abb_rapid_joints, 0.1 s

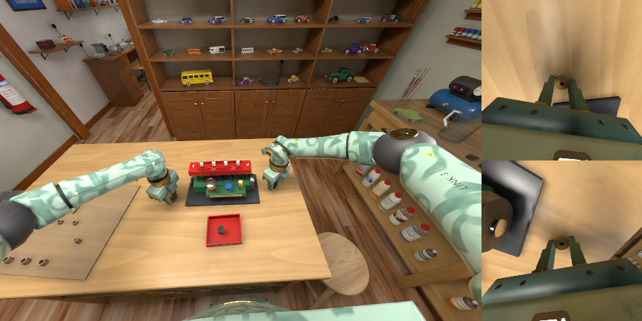R joints 85 24 -115 72 -109 71 -8, 522 -171 21, -1 0 -100, 62 -78 0, 27. L joints 63 41 -79 84 95 -92 139, 487 250 20, 0 0 -100, 92 -38 0, 27. Torso joints 393. Base. Camera 128 -5 592, 69 -5 -72, -7 -100 0
T_ROB_R: MoveAbsJ [85.2,23.6,-115.1,71.6,-108.9,70.9,-8.5], vmax, fine, tool0;
T_ROB_R: g_MoveTo 26.8;
T_ROB_L: MoveAbsJ [62.6,40.8,-79.4,84.4,94.7,-92.3,138.9], vmax, fine, tool0;
T_ROB_L: g_MoveTo 26.7;
Set_torso [393.4];
Set_base [0.0,0.0,0.0];

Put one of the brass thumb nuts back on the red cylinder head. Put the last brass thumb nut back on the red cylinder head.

T_ROB_R: MoveAbsJ [87.5,24.6,-115.0,74.2,-108.7,72.6,-8.2], vmax, fine, tool0;
T_ROB_R: g_MoveTo 16.8;
T_ROB_L: MoveAbsJ [64.3,41.9,-79.3,86.9,96.8,-94.7,141.0], vmax, fine, tool0;
T_ROB_L: g_MoveTo 0.0;
Set_base [0.1,0.0,0.0];
